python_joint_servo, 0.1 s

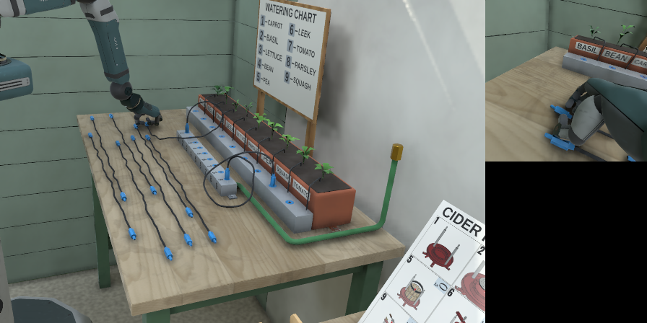R joints 5 70 95 -29 44, 670 -23 824, 28 40 -87, 77 -63 -4, 9, tips 18 30 106, 17 65 108, 7 44 74. Torso joints 772. Base. Camera -661 -1162 1427, 81 43 -39, 49 -87 6
arm.servo_j([0.093, 1.229, 1.660, -0.514, 0.773])
arm.gripper.move(0.009)
arm.move_thumb(0.018, 0.030, 0.106)
arm.move_index(0.017, 0.065, 0.108)
arm.move_middle(0.007, 0.044, 0.074)
torso.move(0.772)
base.move(0.000, 0.000, 0.000)

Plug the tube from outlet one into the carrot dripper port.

arm.servo_j([0.090, 1.255, 1.639, -0.518, 0.773])
arm.gripper.move(0.010)
arm.move_index(0.018, 0.065, 0.108)
